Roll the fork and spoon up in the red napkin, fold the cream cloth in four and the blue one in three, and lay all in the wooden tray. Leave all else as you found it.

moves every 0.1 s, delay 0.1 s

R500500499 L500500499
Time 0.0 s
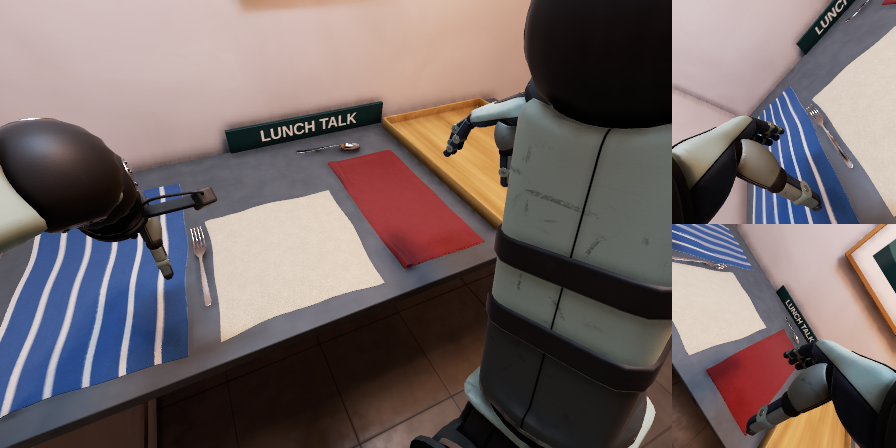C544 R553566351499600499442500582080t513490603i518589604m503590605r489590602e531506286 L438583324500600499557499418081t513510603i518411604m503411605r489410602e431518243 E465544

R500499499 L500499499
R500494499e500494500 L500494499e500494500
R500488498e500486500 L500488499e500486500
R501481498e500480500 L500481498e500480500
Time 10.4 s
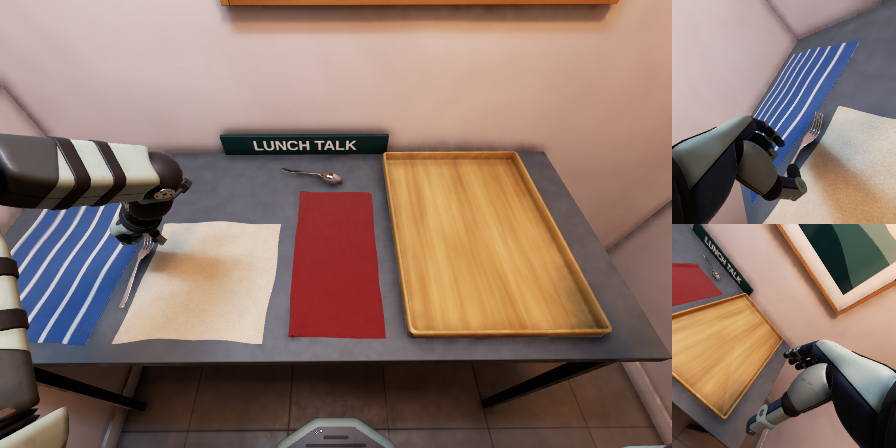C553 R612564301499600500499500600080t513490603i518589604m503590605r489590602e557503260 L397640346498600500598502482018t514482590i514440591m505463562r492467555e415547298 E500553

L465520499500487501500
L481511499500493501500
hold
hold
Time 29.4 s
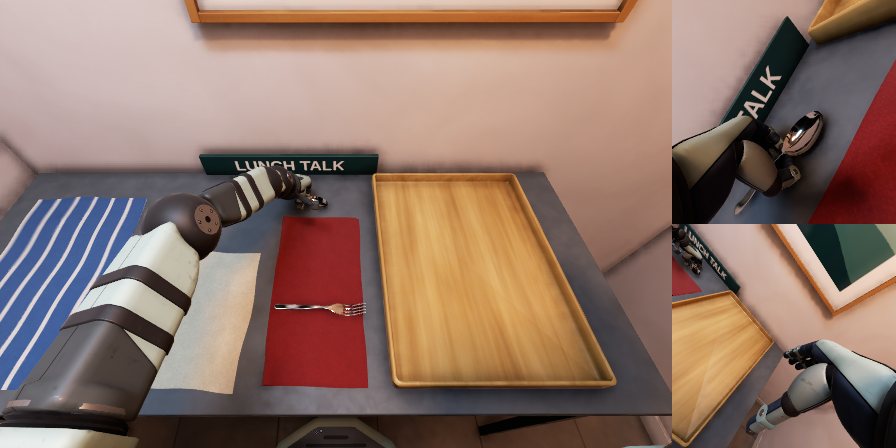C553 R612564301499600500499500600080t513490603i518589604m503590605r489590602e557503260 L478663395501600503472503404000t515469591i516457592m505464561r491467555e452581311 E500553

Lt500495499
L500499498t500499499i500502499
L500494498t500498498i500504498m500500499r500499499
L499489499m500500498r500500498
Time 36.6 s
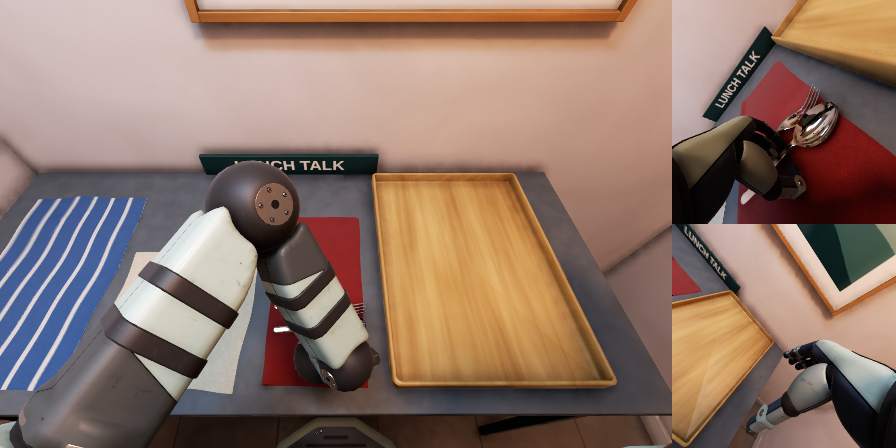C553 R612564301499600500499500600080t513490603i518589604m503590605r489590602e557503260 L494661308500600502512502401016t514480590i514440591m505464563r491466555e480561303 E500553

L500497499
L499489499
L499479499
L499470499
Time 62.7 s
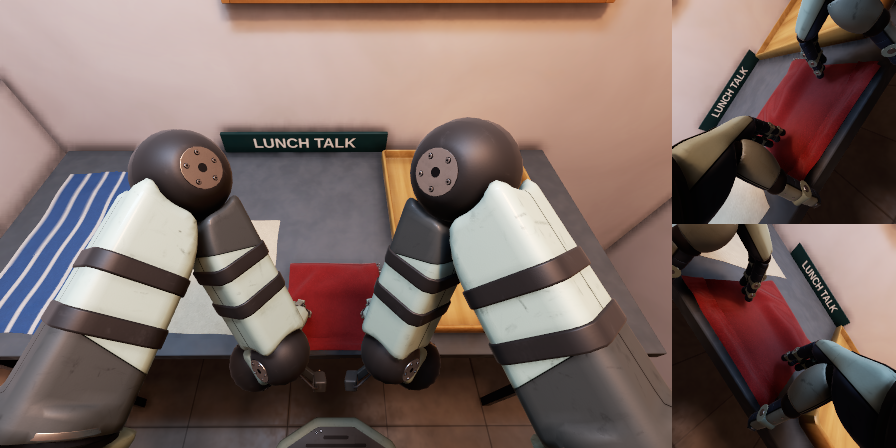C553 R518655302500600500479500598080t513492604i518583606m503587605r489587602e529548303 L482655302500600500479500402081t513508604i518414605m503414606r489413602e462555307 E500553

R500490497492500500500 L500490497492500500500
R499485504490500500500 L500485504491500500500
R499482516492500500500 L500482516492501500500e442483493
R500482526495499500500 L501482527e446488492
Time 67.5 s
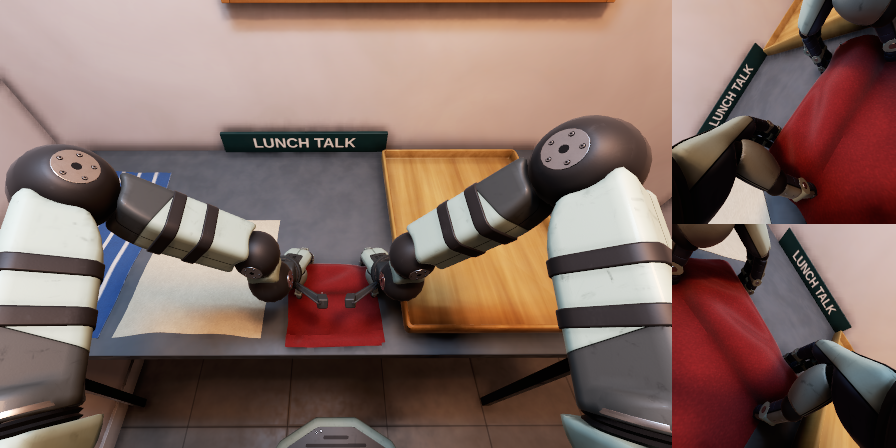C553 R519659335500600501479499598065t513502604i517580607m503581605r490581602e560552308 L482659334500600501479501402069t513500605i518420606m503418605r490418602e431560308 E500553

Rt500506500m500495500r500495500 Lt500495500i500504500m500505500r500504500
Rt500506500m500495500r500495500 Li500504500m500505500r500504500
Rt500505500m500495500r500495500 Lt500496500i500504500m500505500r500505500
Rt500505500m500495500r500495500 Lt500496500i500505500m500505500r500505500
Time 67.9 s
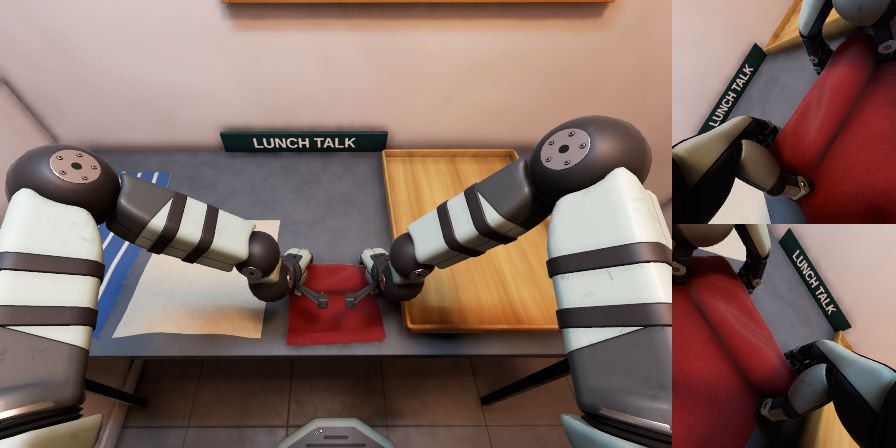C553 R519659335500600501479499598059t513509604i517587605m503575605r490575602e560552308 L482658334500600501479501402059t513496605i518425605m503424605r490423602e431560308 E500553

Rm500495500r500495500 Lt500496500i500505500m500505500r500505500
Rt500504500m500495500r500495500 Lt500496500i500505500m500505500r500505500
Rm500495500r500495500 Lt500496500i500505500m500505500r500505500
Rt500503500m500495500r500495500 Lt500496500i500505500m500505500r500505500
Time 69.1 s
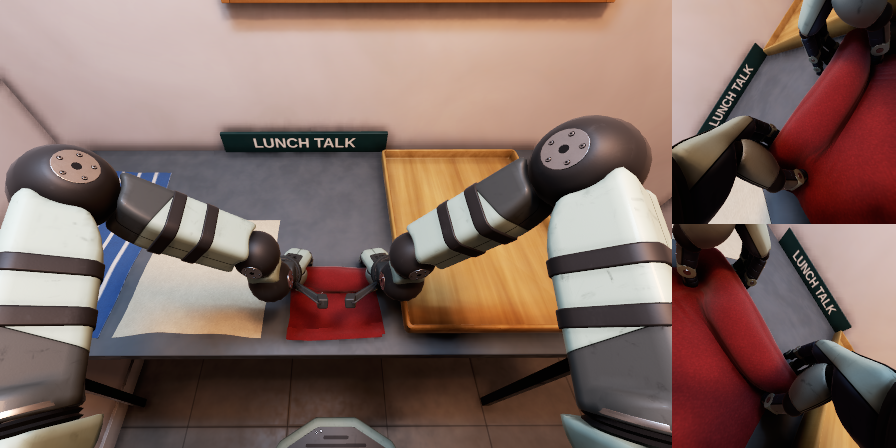C553 R519659335500600501479499598045t512516605i517587605m504560606r490557602e560552308 L482658334500600501479501402030t513484605i518441606m504442605r489441602e431560308 E500553

Rt500504500m500494499r500495500 Lt500494500i500507500m500506500r500505500
Rm500494499r500495500 Lt500494500i500508500m500506500r500506500
Rt500505500m500494500r500495500 Lt500493499i500508499m500506499r500506500
Rm500494499r500495500 L500501499t500492499i500509499m500507499r500506500
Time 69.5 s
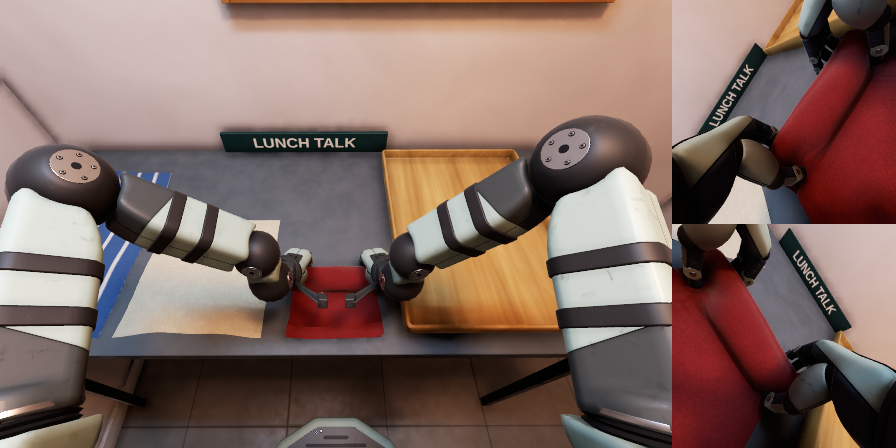C553 R519659335500600501479499598043t512516605i517587605m504556606r490551602e560552308 L482658335500600501479501402021t513481605i518447607m504448606r489448602e431560308 E500553

R500501500t500501499m500493499r500494500 Li499509499r500506500
Rm500493499r500494500 Lt499494500i499509499m500505500r500506500
Rm500493499r500494500 Lt500494500m500506500r500506500
Rt500501500m500493499r500494500 Lt500498499i500504498r500506500
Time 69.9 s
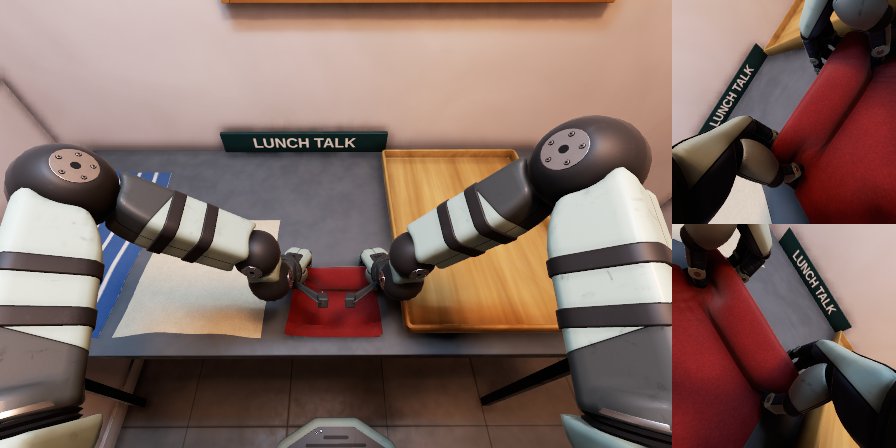C553 R519659335500600501479499598041t512515604i517587605m503552606r489545603e560552308 L482658335500600501479501402012t513477605i518452607m503453606r489455603e431560308 E500553

Rt501500500m500493499r500494499 Lt500498499m500507499r500506499
Rm500493499 Lm500507499
Rt500501500m500493499 Lt500489498i500507498m500502498
Rt500501500m500493499 Lt501483496i499509497m500502497
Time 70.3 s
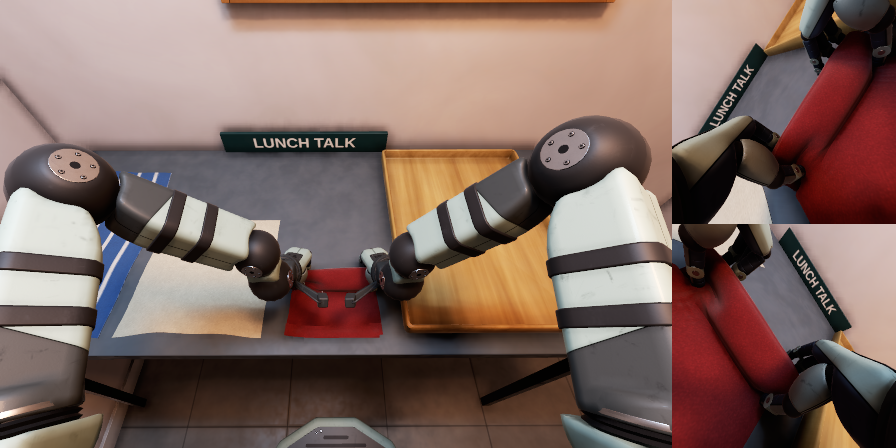C553 R519659335500600501479499598039t513514604i517587605m503545606r489538602e560552308 L482658335500600501479501402010t513480605i518456606m503458607r489461602e430560308 E500553

Rm500493499 Lt501480495i499510496m501503497
Rt500506499i500497501m500497498r500519501 Lt501481495
Rt500512498i500494501m501497497r500521500
Rt501517497i500492502m501496497
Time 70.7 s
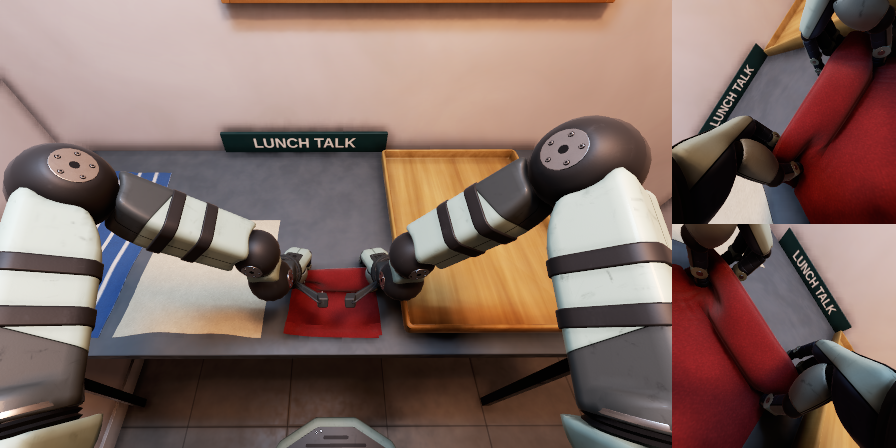C553 R519659335500600501479499598037t513515604i517586605m503542606r489547603e560552308 L482658335500600501479501402005t512475605i518457606m504458605r489461602e430560308 E500553

Ri500494501r501507500
Ri500496501m501494498r500501500
Rr500499500
Rt500511498i500498500
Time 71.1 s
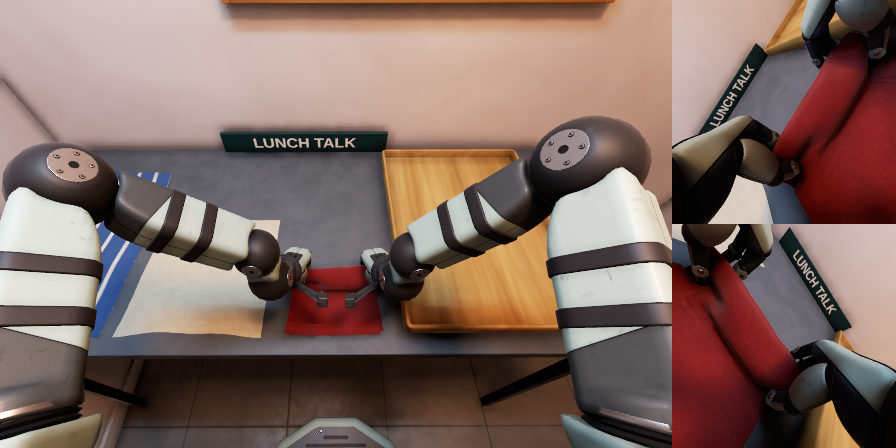C553 R519659335500600501479499598027t513521604i517578607m504543606r490558602e560552308 L482658335500600501479501402005t512475605i518456606m504458605r489461602e430560308 E500553

Rm500493497
hold
Rm500492497r500499500
hold
Rt501511498i500499500
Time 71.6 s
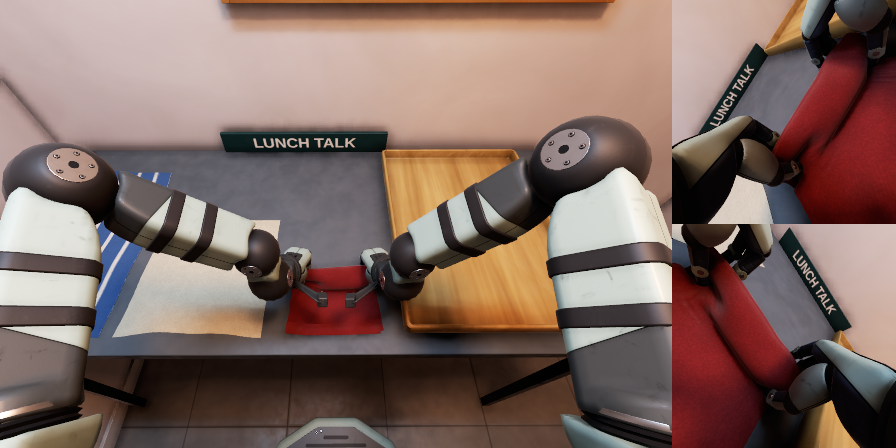C553 R519659335500600501479499598026t513521604i517576607m503543606r490557602e560552308 L482658335500600501479501402005t512475605i518456606m504458605r489461602e430560308 E500553

Rr500499500
Rt501512497m501492496
Rr500499500
Rm501491497
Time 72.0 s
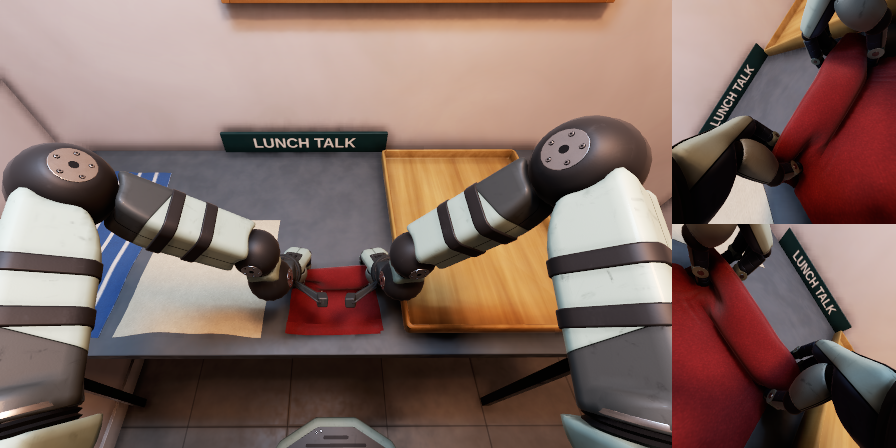C553 R519659335500600501479499598025t513521604i517576607m503543607r490556602e560552308 L482658335500600501479501402005t512475605i518456606m504458605r489461602e430560308 E500553

hold
hold
Ri500499500m501492496
Rt501512497
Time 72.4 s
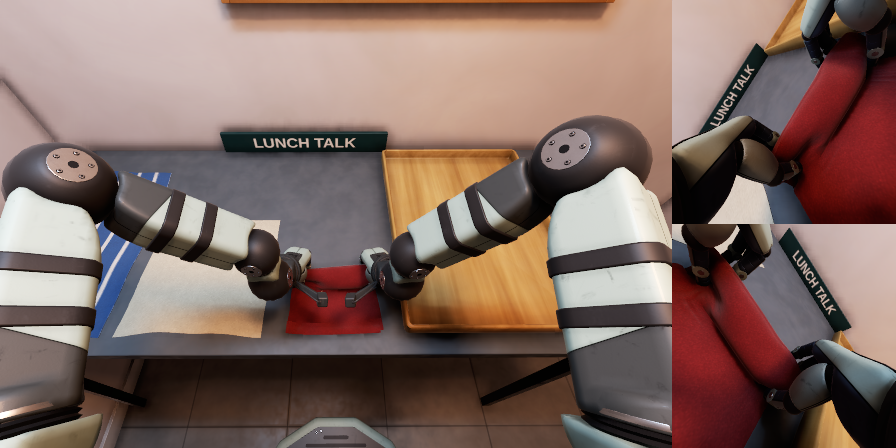C553 R519659335500600501479499598024t513522604i517576607m503542607r490555602e560552308 L482658335500600501479501402004t512474605i518456606m504458605r489461602e430560308 E500553

hold
hold
hold
Rr500499500
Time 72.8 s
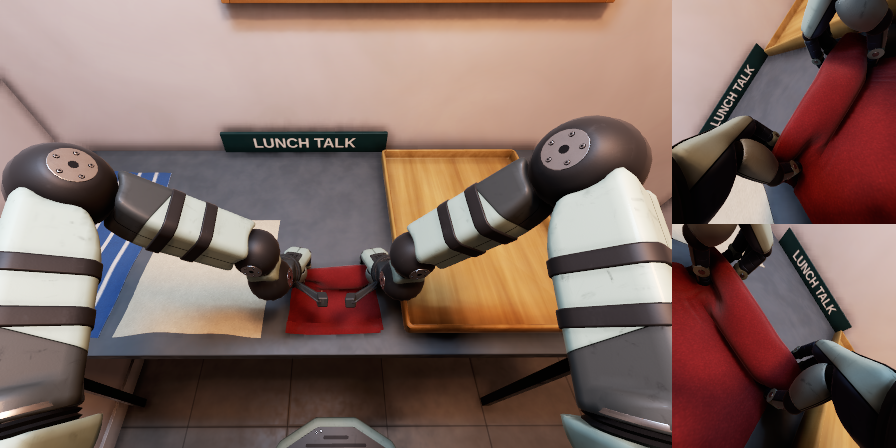C553 R519659335500600501479499598023t513522604i517575607m503541606r490555602e560552308 L482657335500600501479501402004t512474605i518456606m504458605r489461602e430559308 E500553

hold
hold
hold
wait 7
R500493499 L500497498
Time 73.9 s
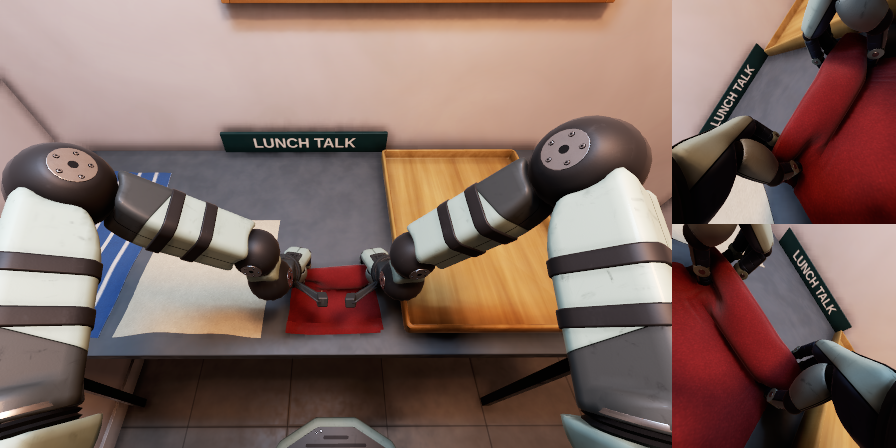C553 R519659335500600501479499598022t513523604i517575607m503541606r490554602e560552308 L482657335500600501479501402004t512474605i518456606m504458605r489461602e430559308 E500553

R500481498 L501485497499500500500
R500469500499500500500 L501473499498500500500
R500464502497500500500t500504499 L501464502497500500500
R500459508494500500500t500504499r500499500e514470484 L500459509495500500500
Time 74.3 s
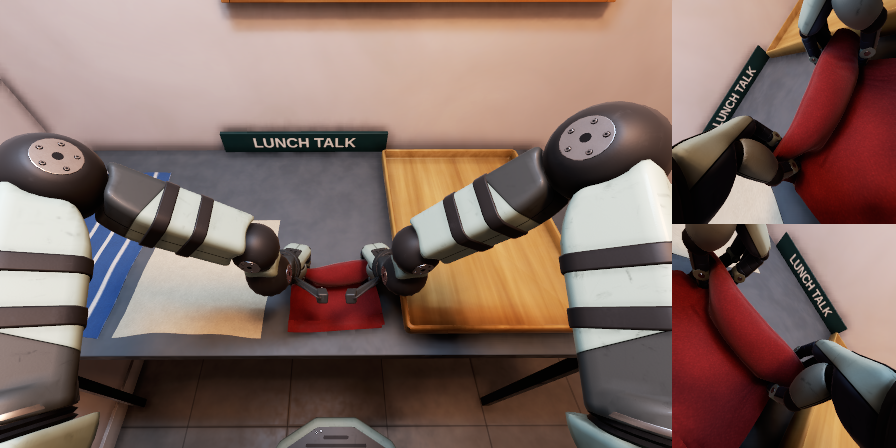C553 R519652335500600500479500598014t514529602i517575607m503538605r490554602e561546305 L482652334500600499479499402002t512472604i518458605m504458605r489461602e430554306 E500553

R500456516491500500500t500505499i500499500 L501456516492500500500
R500456521490500500500 L500456521490500500500
R500459520490500499500i500498500 L500458520490500500500e494481489
R500470513493500499500t499503499r500499500 L500470514493500500500
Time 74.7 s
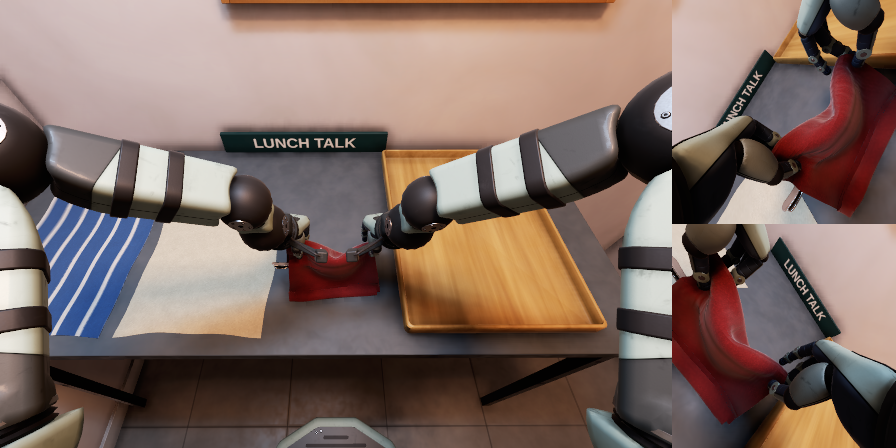C553 R519634340500599489479510597011t515532602i517574607m503537604r490554602e566534299 L482634340500599489480489403002t512472604i518458605m504458605r489461602e427542301 E500553

R500486505497500500500 L500486505
Rt499503499i500499499r500499500
hold
Rr500499500
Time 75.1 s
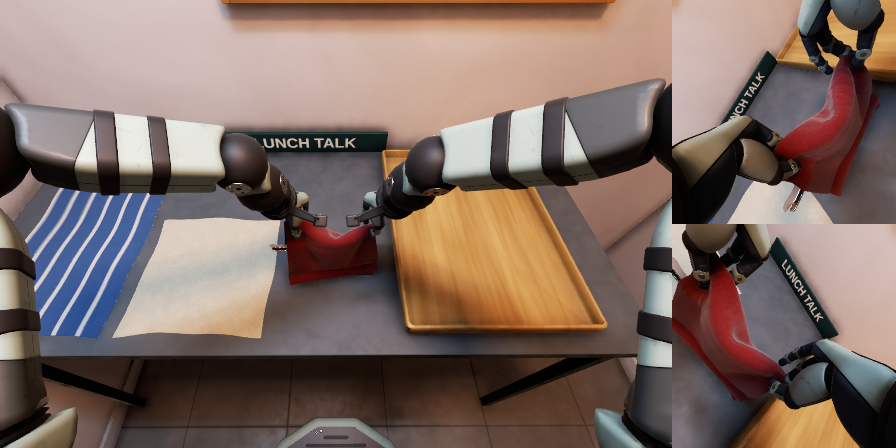C553 R519626344500599483479517596009t515533602i517572607m503537604r490553602e567530296 L482626343500599483480483404002t512472604i518458605m504458605r489462602e426539299 E500553

Rt499504499i500499500r500498500
Rt499505499
L500501499
Ri500499500r500499500
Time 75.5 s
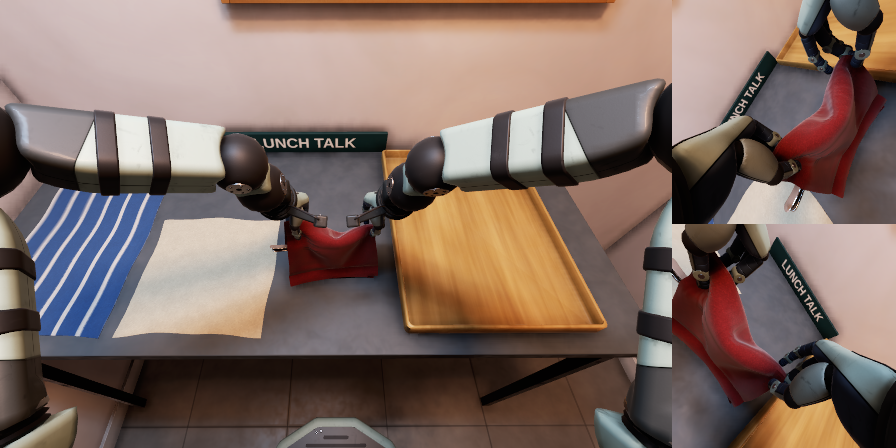C553 R519626344500599483479517596008t515534602i517571606m503537604r490551602e567530296 L482626343500599483480483404002t512472604i518458605m504458605r489462602e426539299 E500553

Ri500499500
Rr500499500
Rt498503499i500499500
hold
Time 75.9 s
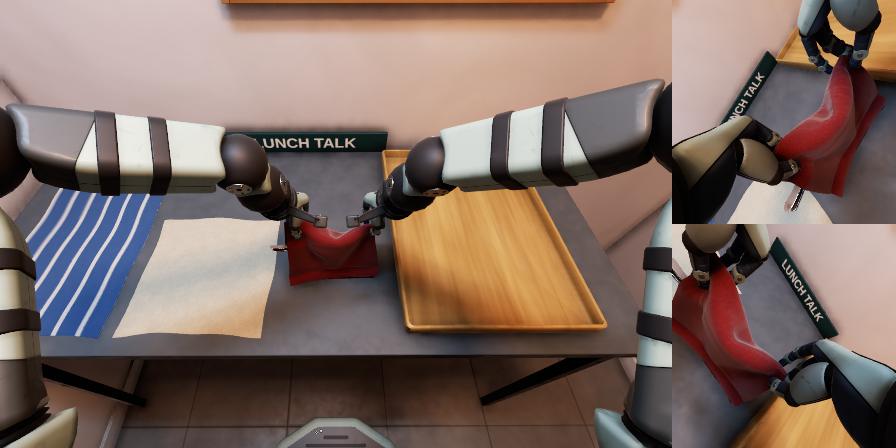C553 R519626344500599483479517596006t515535602i517570606m503537605r490550602e567530296 L482626343500599483480483404002t512472604i518458605m504458605r489462602e426539299 E500553

Rt498504499i500499500r500499500
hold
R500501499499500500500
R500507499494500500500i500499500r500499500 L500507500495501500500
R500516500488500500500 L500516501488501500500
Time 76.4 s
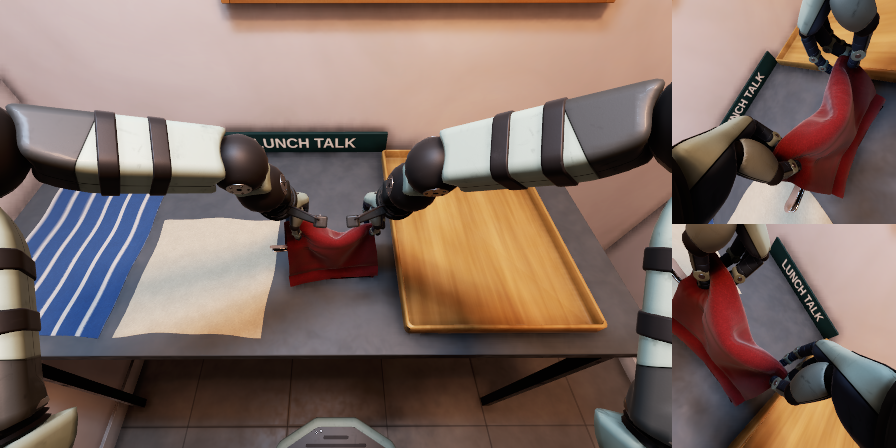C553 R519626344500598483479517596003t516537602i517569606m503536604r490549602e567531296 L482626343500599483480483404002t512472604i518458605m504458605r489462602e426539299 E500553

R500523500484500500500 L500523499483500500500
R500525497482500500500t498502499i500499499r500499500 L499525496481500500500
R500525489482500500500 L499525489482500500500
R500525481482500500500t498503499i500499500r500499500 L500526481482500500500
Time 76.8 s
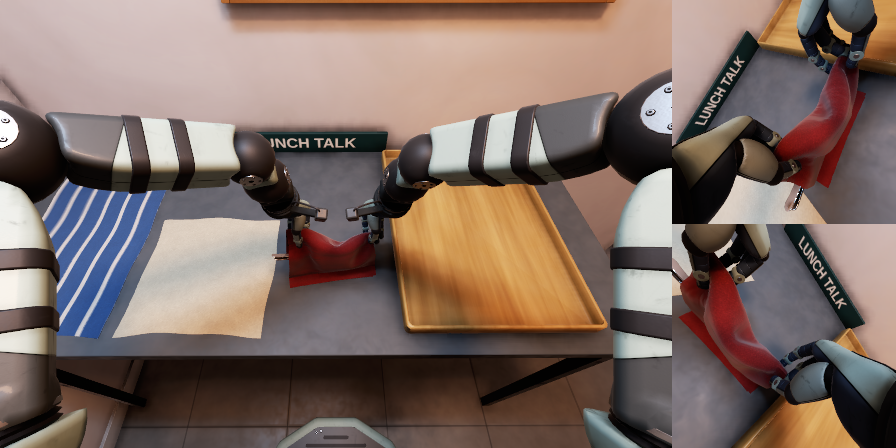C553 R519634343500593462479537591001t516538602i517568606m503536604r490548602e564537301 L482634342500593462479463409002t512472604i518458605m504458605r489462602e430545303 E500553

R500526476482500500500 L500527475482500500500
R500526474483500500500 L500527474483500500500
R500526474483500500500 L500526474483500500500
R500525475482500500500i500499499r500499500 L500525475482500500500
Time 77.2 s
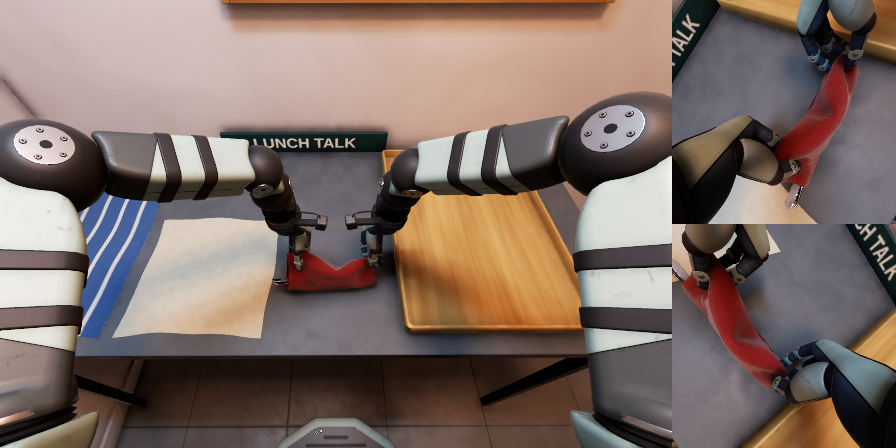C553 R519644334500580440479559578000t515540601i517568606m504536604r490547602e562545305 L482644333500580440479441422002t512472604i518458605m504458605r489462602e433553307 E500553

R500523480482500500500 L500523480482500500500
R500521485483500500500i500499500 L500520485483500500500
R500515496487500500500 L500514497487500500500
R500510507492500500500t499502499r500499500 L500509509492500500500
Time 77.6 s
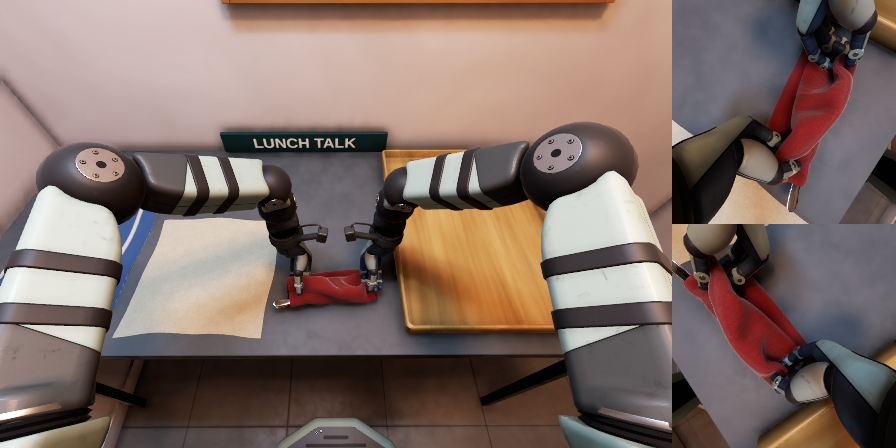C553 R519653325500562422479577561000t515540601i517562605m504536604r490546602e559555309 L482653324500562421479423439002t512472604i518458605m504458605r489462602e437562309 E500553

R500506510t499503499i500504500 L499504512
Rr500499500 L499502506
hold
R500500499r500499500
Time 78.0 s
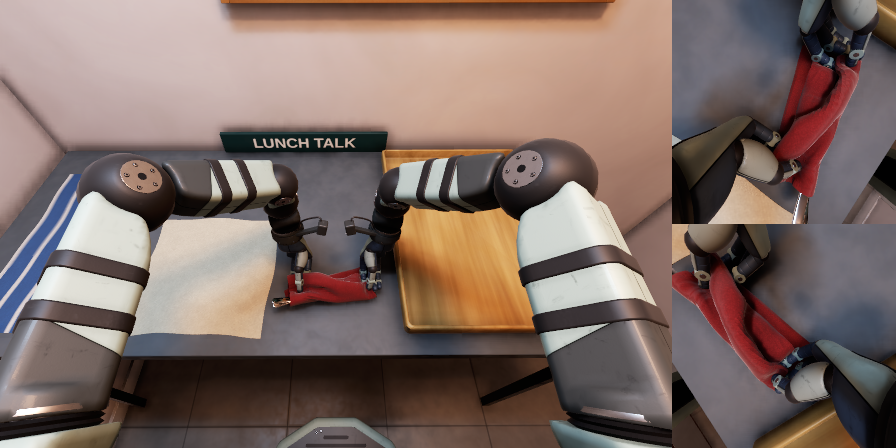C553 R519655327500556417479581555000t515541601i517560605m504536604r490545602e555560310 L482655327501556417479419445002t512472604i518458605m504458605r489462602e443565310 E500553

R500501500
hold
hold
hold
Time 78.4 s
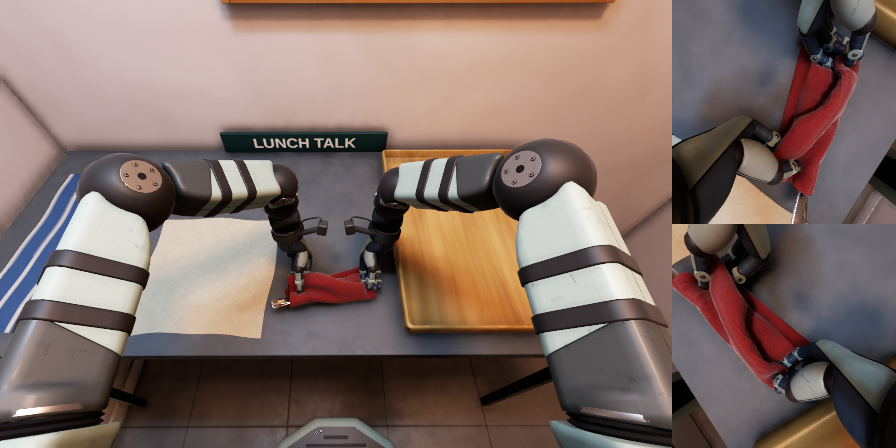C553 R519655328500556417479581555000t515542601i517561605m504536604r490545602e555560310 L482655327501556417479419445002t512472604i518458605m504458605r489462602e443565310 E500553

hold
hold
R500500500t498500500i500504501m501500500r500501500 L500500500t502488496i499507497m500503498r500499500
R500500501t498492502m499509502r499507501 L500499500t501496498i500498500m499495500r499491501
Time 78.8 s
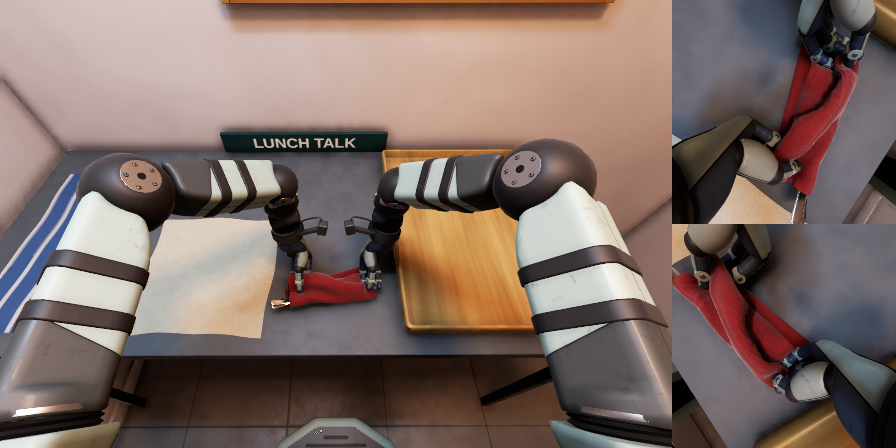C553 R519655328500556417479581555000t515542601i517561605m504536604r490544602e555560310 L482655327501556417479419445002t512472604i518458605m504458605r489462602e443565311 E500553

R500499501t497480504i501502501m499521503r500511500 L500499501t501507500i500483502m499486501r499481502
R500499501t497476503m499524501r500513500 L500499501t500512500i500483500m500483500r500479500
R500498502m500515500 L500498501t500513501i499482499m500485500r501488499
R500497503m500509499r500509500 L500497501i500491499r501492499
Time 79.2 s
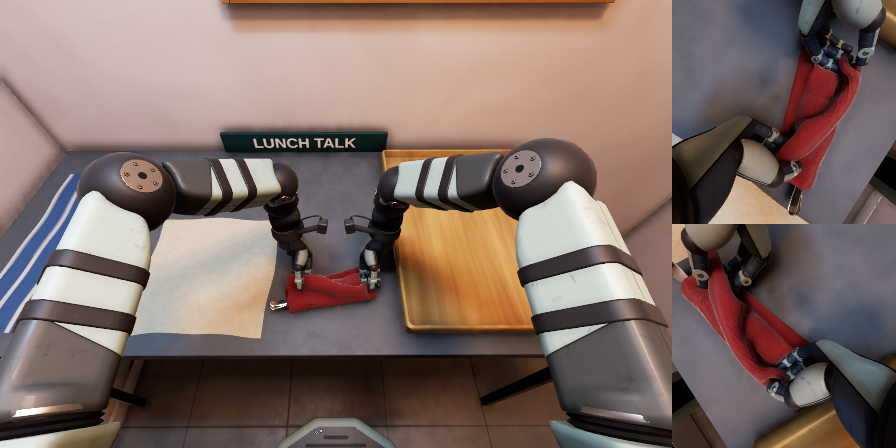C553 R519654328500556417479581555019t513526604i518561605m503553606r489555602e554560310 L482654328501556417479419445018t513477604i518446607m503446606r488445603e443565310 E500553

R500495505i500502500 L500495505t500503500
R500493509501500500500i500501500m500503500 L500493509501501500500m500499500
R500491513502500500500t500499501r500501500 L500491513502500500500
R501490514504500500500 L500491513504500500500
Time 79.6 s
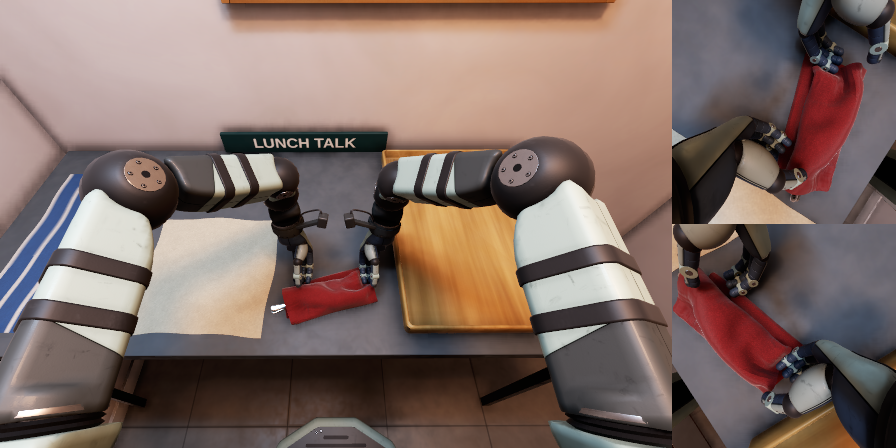C553 R519652331500557418479581555033t512517604i518563606m503562605r489563602e553559310 L482652330500556417479419445034t512484604i518437606m503437605r489438602e445564310 E500553

R501488512509500500500 L500489512509500500500
R500487510514500500500 L500487510514500500500
R500488506518500500500 L500487506518500500500e477483495
R500490502519500500500e518479492 L500489502519500500500
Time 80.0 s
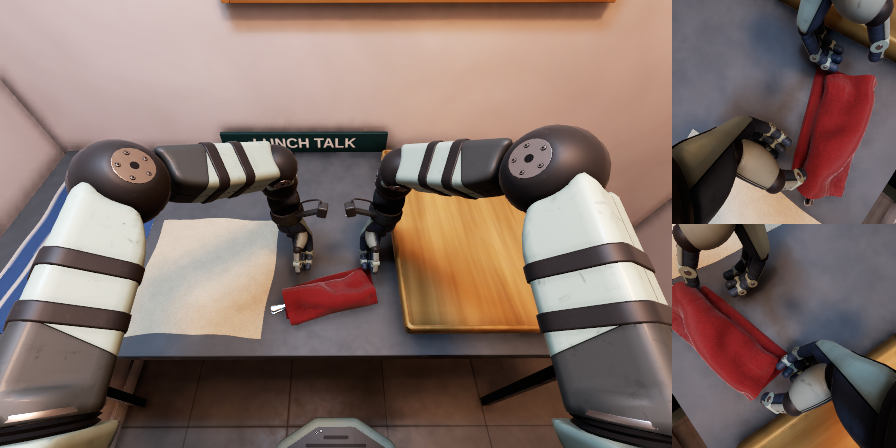C553 R519648336500566425479573565034t512516605i518563606m503562605r489563602e555554308 L482647336500566425479426436034t512484604i518437606m503437605r489437602e443559309 E500553

R500490501519500500500e518481492 L500490501519500500500
R500490501519500500500 L500490501519499500500
R500490501519500500500 L501490501519499500500
R500491500519500500500 L500491500519500500500
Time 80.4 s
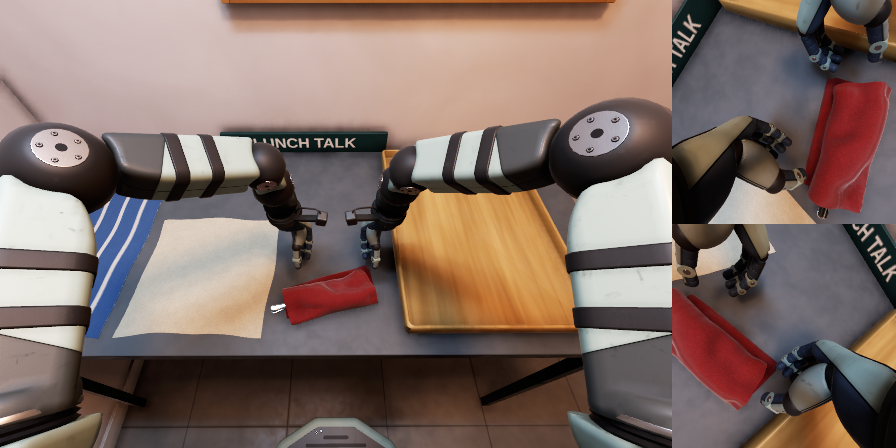C553 R519644338500584446479553582034t512516605i518563606m503562605r489563602e562545305 L482643338500584446479447418034t512484604i518437606m503437605r489437602e433552306 E500553

R500491500520500500500 L500491500520500500500
R500492500518500500500 L500492500518500500500
R500495500512500500500 L500495499512500500500
hold
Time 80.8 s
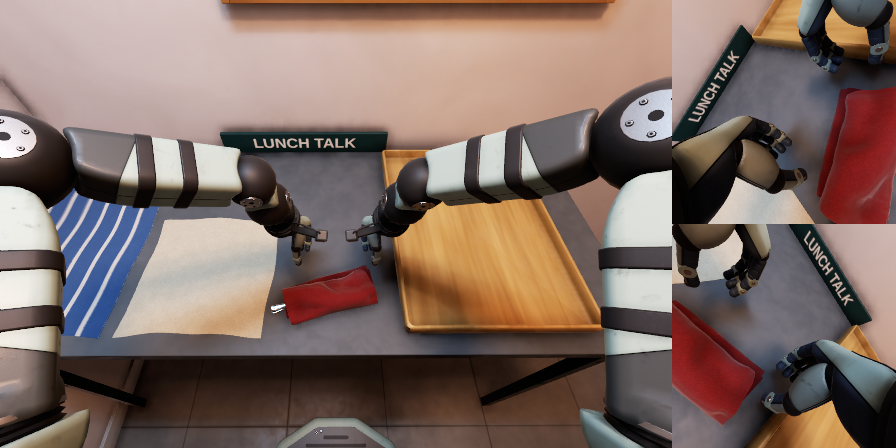C553 R519640340500596470479529593034t512516605i518563606m503562605r489563602e565539302 L482640339500596470479471407034t512484604i518437606m503437605r489437602e428547304 E500553

L500501500
hold
hold
B500506500
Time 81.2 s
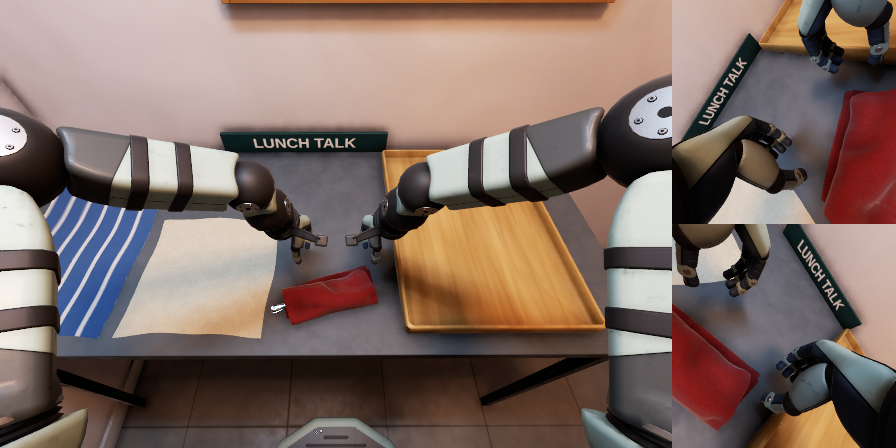C553 R519640340500597474479525595034t512516605i518563606m503562605r489563602e565538301 L482639340500597475480475405034t512484604i518437606m503437605r489437602e428547303 E500553

B500515500
B500527500
L496501499500500499500 B500538500
B500547500
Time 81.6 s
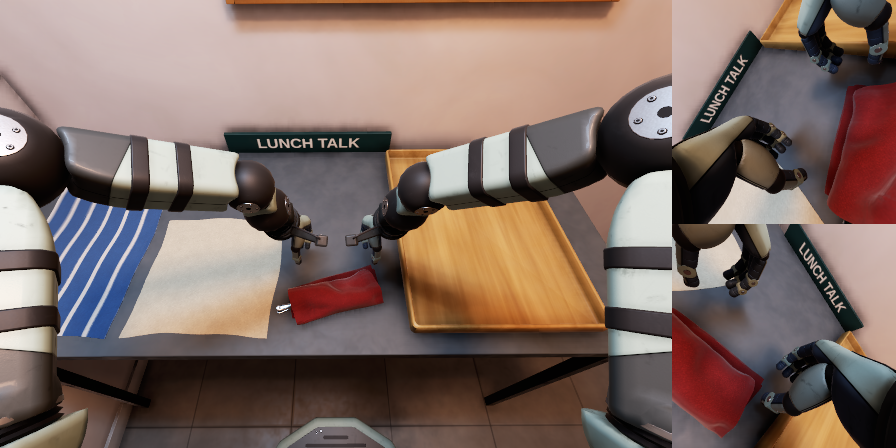C553 R519640340500597474479525594034t512516605i518563606m503562605r489563602e564538301 L482639340499597474480475405034t512484604i518437606m503437605r489437602e427547303 E500553

B500554500
B500559500
B500563500
B499564500
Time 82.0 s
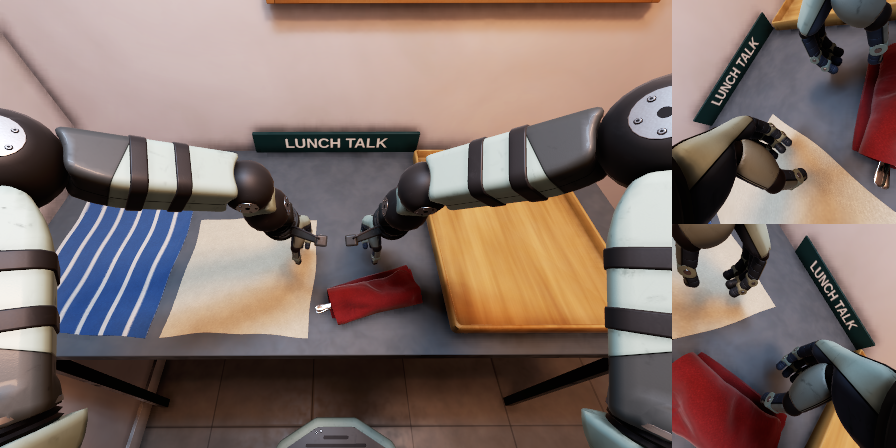C553 R519640340500597474479525594034t512516605i518563606m503562605r489563602e565538301 L482639340500597474479475405034t512484604i518437606m503437605r489437602e427547303 E500553

B499563501
B500560501
B500555500
B500549500
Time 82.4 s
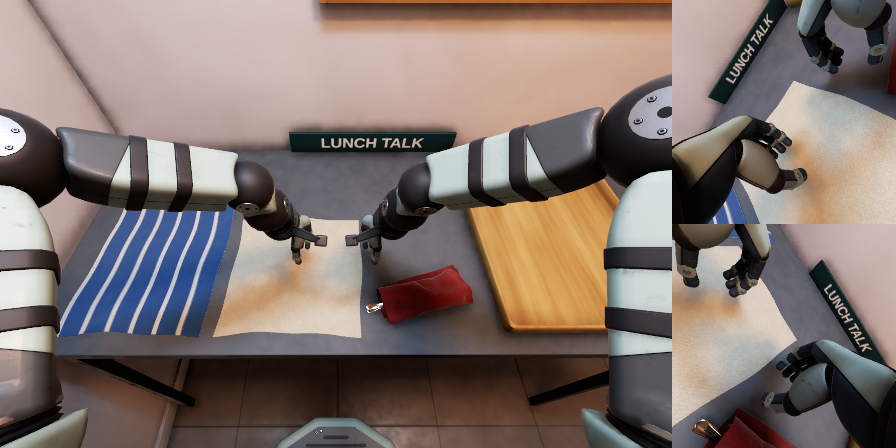C553 R519640340500597474479525594034t512516605i518563606m503562605r489563602e566538302 L482639340500597474479475405034t512484604i518437606m503437605r489437602e428547303 E500553

B500540500
B500530500
B500519500
hold
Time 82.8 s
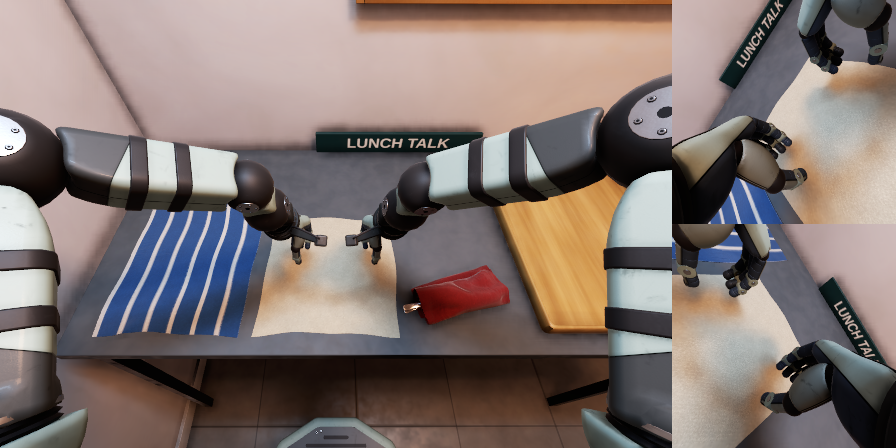C553 R520640340501597474479525594034t512516605i518563606m503562605r489563602e567538301 L483640340501597474479475405034t512484604i518437606m503437605r489437602e429547303 E500553

hold
hold
R503501494503493501500t500497500i500502500m500503500r500502500 L504501506503503500500t500504500i500497500m500497500r500496500 B500501500
R503502488505486502500t500494500i500506500m500506500r500506500 L505502514505507499500t500506500i500494500m500494500r500493500
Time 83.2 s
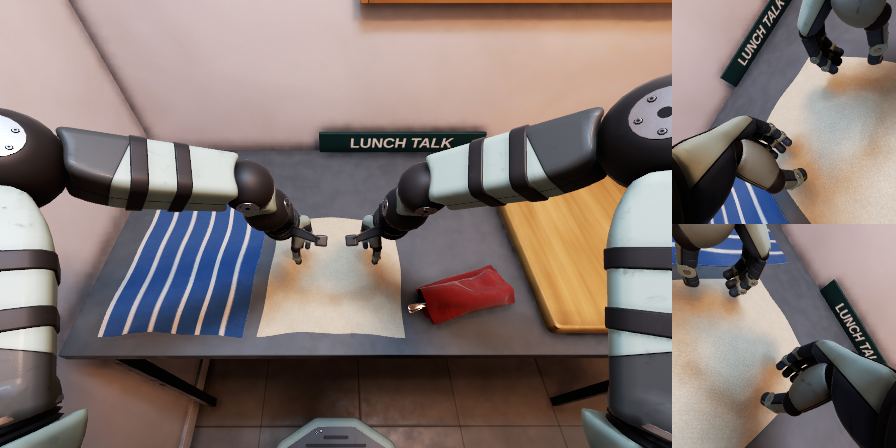C553 R519640340500597474479525594034t512516605i518563606m503562605r489563602e565538301 L482639340500597474479475405034t512484604i518437606m503437605r489437602e427547303 E500553

R504502486506482502500 L507502517506509499500
R505502486506482502500 L509502518507509499500
R506502487506482503500 L510502518507509499500
R506502486506482503500 L509502517506509499500
